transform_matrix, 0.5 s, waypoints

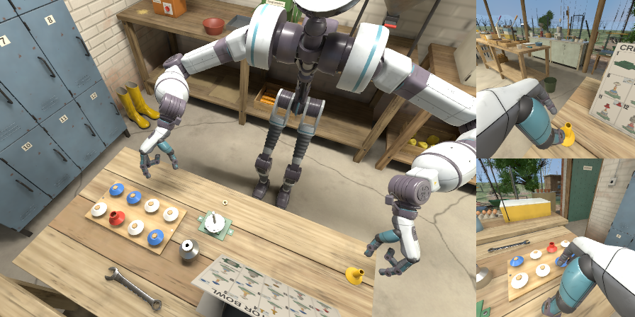R 649 -384 134, 34 38 -86, 72 -69 -2, 59, tips 21 4 153, 21 111 155, 9 55 92. L 652 438 113, 42 -34 -84, -64 -77 -1, 23, tips 21 -28 153, 22 -88 155, 9 -55 93. Base. Camera 1013 90 899, -56 -23 -79, -40 92 2
right matrix: 0.599 0.725 0.340 0.649 0.618 -0.689 0.379 -0.384 0.509 -0.017 -0.861 0.134; gripper: 0.059; thumb: 0.021 0.004 0.153; index: 0.021 0.111 0.155; middle: 0.009 0.055 0.092
left matrix: 0.645 -0.637 0.423 0.652 -0.536 -0.771 -0.344 0.438 0.545 -0.005 -0.838 0.113; gripper: 0.023; thumb: 0.021 -0.028 0.153; index: 0.022 -0.088 0.155; middle: 0.009 -0.055 0.093
base: 0.000 0.000 0.000

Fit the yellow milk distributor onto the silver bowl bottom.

right matrix: 0.432 0.855 0.288 0.678 0.708 -0.519 0.479 -0.265 0.559 -0.003 -0.829 0.151; middle: 0.009 0.054 0.092
left matrix: 0.644 -0.637 0.424 0.657 -0.536 -0.771 -0.345 0.434 0.547 -0.005 -0.837 0.104; thumb: 0.022 -0.028 0.153; middle: 0.008 -0.054 0.093
